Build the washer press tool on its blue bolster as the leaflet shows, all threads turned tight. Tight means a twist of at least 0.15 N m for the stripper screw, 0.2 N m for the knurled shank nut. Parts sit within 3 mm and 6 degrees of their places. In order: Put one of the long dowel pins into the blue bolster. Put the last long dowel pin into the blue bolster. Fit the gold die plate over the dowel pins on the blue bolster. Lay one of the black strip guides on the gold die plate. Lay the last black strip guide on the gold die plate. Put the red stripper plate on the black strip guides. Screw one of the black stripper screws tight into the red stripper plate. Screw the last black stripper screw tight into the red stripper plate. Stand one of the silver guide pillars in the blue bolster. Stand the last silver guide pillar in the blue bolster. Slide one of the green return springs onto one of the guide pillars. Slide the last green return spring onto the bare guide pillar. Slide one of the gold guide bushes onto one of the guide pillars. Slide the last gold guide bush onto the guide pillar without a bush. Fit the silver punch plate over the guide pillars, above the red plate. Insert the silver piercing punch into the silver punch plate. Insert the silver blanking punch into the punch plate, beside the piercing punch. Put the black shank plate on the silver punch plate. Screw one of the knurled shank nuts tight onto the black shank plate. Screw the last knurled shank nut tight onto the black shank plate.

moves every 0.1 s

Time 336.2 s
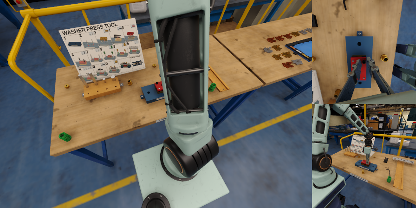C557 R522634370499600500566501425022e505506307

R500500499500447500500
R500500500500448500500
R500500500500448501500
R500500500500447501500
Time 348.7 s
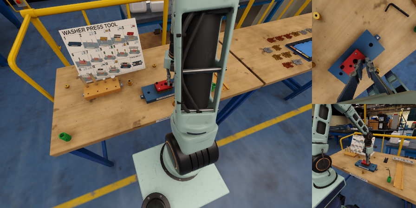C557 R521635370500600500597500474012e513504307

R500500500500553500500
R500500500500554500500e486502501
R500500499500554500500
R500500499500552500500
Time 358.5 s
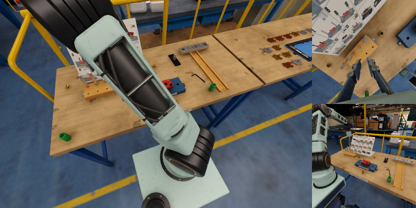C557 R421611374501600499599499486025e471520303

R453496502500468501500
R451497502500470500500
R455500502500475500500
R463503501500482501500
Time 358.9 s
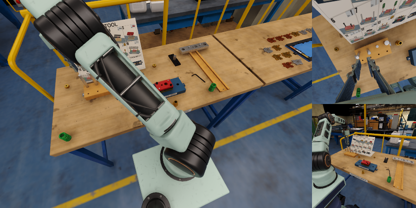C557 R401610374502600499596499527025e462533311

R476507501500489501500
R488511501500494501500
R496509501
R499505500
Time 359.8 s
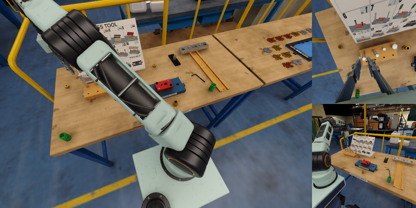C557 R396614375501600499594500535025e458539314

R501504500
R501509501
R500516501
R500522500501500500500
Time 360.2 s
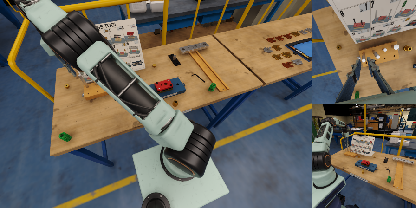C557 R396619375501600499594500535025e458540314

R500522500
R500518500e496504497
R500512501e496504498
R500506500
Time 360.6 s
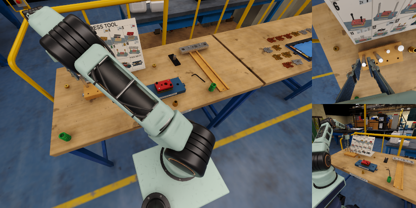C557 R396626375501600500594499535024e457541313

hold
R500501500
hold
R500500500500500500483
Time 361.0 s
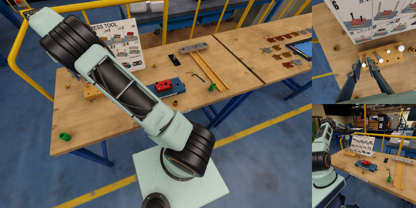C557 R396626375501600500594499535024e457541313

hold
hold
hold
hold
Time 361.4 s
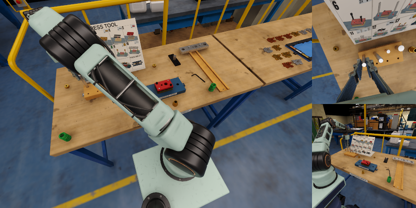C557 R396626375501600500594499535015e457541313

hold
hold
hold
R500494500
R499486499
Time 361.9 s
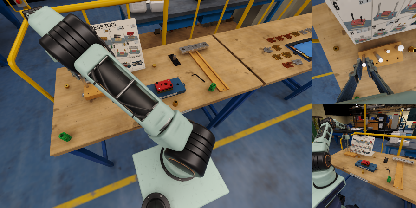C557 R396625375501600500594499535015e457541313

R492475498
R484469496
R477478493
R474491491
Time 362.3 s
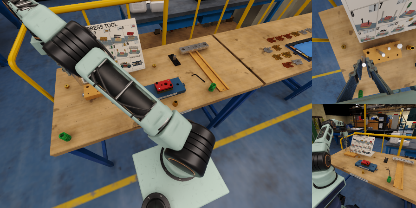C557 R389615373501600500594499535015e455545314

R472497490
R479497489
R495498487
R512497487
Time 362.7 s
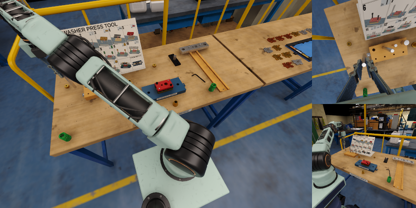C557 R383615367501600500594499535015e452552314

R529496491500500501500
R541498497
R549499499
R553500498
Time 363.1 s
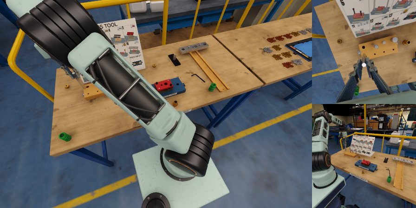C557 R401614366499600500594501535015e461530305

R556500498
R557499498
R557499498e527474488
R556499499
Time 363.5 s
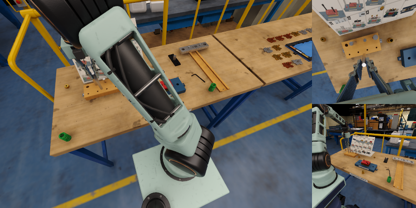C557 R426614365499600500594501535015e475515300

R555500499
R555500499
R554499498
R554499498
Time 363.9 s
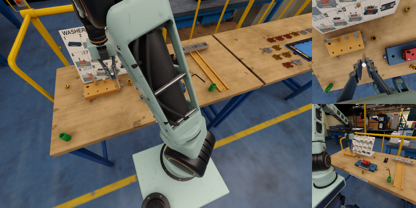C557 R449614364499600500594501535015e488507296

R555499498
R555499499
R553500499
R551502499
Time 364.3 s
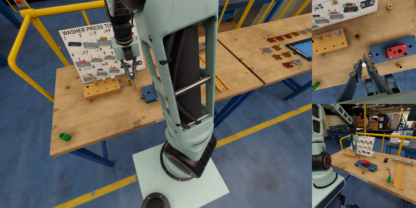C557 R473614364499600500594501535015e500502292

R547504498
R540505499
R527508500
R514511500
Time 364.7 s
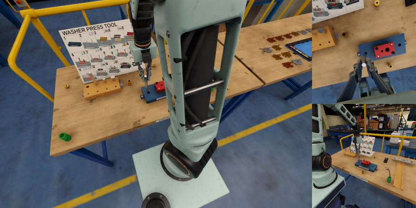C557 R488617363499600500594501535015e506500291

R506509500
R502505499
R500501500
hold
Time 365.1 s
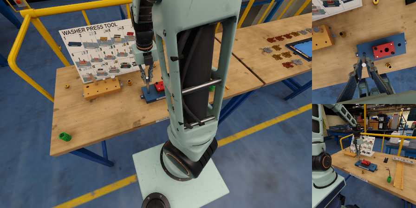C557 R489620363500600500594500535015e506500292

hold
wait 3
R500500501
R501501501
R501501502500500501500
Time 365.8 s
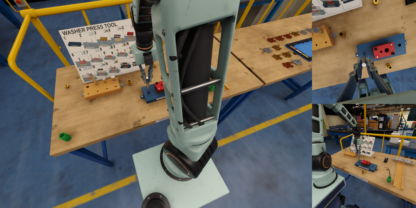C557 R489620363500600500594500535015e505501293

R501501501
R500501501
R500501500
R500501500
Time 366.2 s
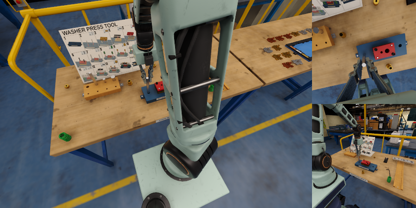C557 R489621364499600500594501535015e505501293

R500502500
R500502500
R500503500
R501504500
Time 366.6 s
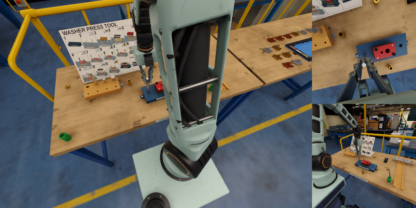C557 R489622364499600499594501535015e505501294

R500504500
R500504500
R500504500
R500504500
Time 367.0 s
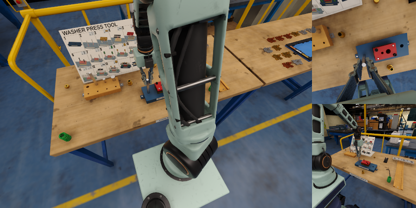C557 R489624364499600500594501535015e504501295

R500504500
R500504499
R500505500
R500505500
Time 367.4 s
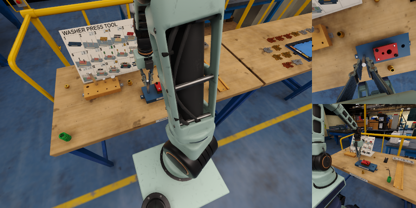C557 R489626364499600500594501535015e503502296

R500503500
hold
hold
R500502500500500500513
R500500500
